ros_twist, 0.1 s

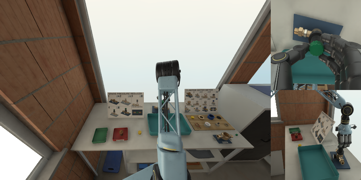R 677 -429 160, 1 1 -100, -37 -93 -1, 34, tips 0 -28 176, 30 20 177, 0 29 179, -30 20 176. Camera 23 171 857, 78 -30 -55, -36 -93 0

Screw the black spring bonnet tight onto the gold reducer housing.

twist: {linear: {x: 0.011, y: -0.008, z: -0.002}, angular: {x: 0.06, y: -0.01, z: -1.72}}
gripper: {position: 0.019}
thumb: {thumb_x: 0.000, thumb_y: 0.000, thumb_z: 0.000}
index: {index_x: 0.000, index_y: 0.000, index_z: 0.000}
middle: {middle_x: 0.000, middle_y: 0.000, middle_z: 0.000}
ring: {ring_x: 0.000, ring_y: 0.000, ring_z: 0.000}
